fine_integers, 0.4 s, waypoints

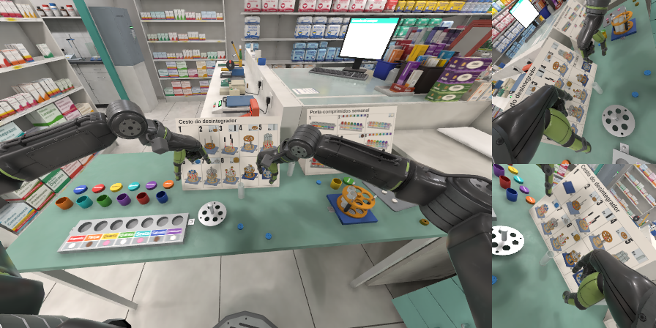R 528 25 139, 1 -1 -100, 70 71 0, 26, tips 15 19 124, 15 75 125, 6 43 74, -10 40 66, -21 39 59. L 453 251 203, 0 0 -100, -82 58 0, 65, tips 15 7 124, 15 -101 125, 6 -43 74, -10 -40 66, -21 -39 59. Base. Camera 107 18 554, 74 14 -65, 19 -98 0
52844,2459,13861,11908,28991,-42,2552,1507,1875,12443,1517,7523,12524,618,4330,7413,-988,4033,6627,-2124,3939,5940,45338,25116,20261,14411,-27870,10,6465,1504,738,12419,1504,-10142,12510,635,-4312,7446,-982,-4022,6593,-2126,-3877,5940,0,0,0

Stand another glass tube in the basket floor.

52383,11255,11724,11940,29070,-49,2532,1527,1880,12443,1514,7528,12521,614,4331,7424,-990,4031,6631,-2098,3950,5943,45321,25142,20229,14409,-27866,-2,6394,1496,721,12425,1501,-10217,12447,637,-4313,7456,-984,-4021,6599,-2056,-3892,5949,11,8,-1
